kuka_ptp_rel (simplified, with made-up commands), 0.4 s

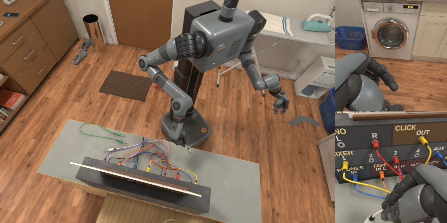R joints -45 28 -3 139 -9 -63 104, 354 -387 165, 46 25 -85, 27 -95 -14, 0, tips 18 39 125, 24 52 125, 6 45 63, -14 43 56. L joints -13 25 -26 125 -19 -80 115, 482 239 167, 48 -30 -83, -35 -93 14, 12, tips 17 -27 123, 25 -66 125, 6 -44 75, -13 -40 67. Torso joints 797. Base. Camera 594 -684 1076, -43 31 -85, 52 85 5

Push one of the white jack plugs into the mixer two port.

R: PTP_REL {A1 3.14, A2 -0.80, A3 -1.81, A4 -2.81, A5 -1.73, A6 -0.68, A7 0.82}
L: PTP_REL {A1 0.08, A2 -0.02, A3 0.02, A4 -0.08, A5 0.05, A6 -0.01, A7 -0.02}
